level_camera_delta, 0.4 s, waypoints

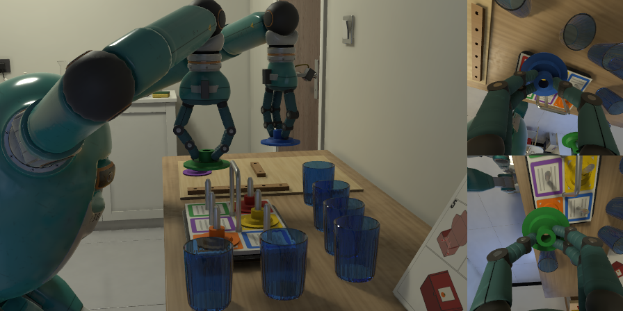R -54 226 1019, -1 100 0, 100 1 5, 21, tips 0 -20 145, 12 19 147, -12 18 146. L 99 225 1211, 0 100 -1, 43 -1 -90, 19, tips 0 18 145, 12 -19 147, -12 -19 146. Base. Camera 436, 0 22 97, 100 1 0

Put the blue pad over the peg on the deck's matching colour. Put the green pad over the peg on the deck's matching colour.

R500500500500500500486t500507498i500492498m500496499 L500500500500500500486t500488496i500510497m500509497 B500500387
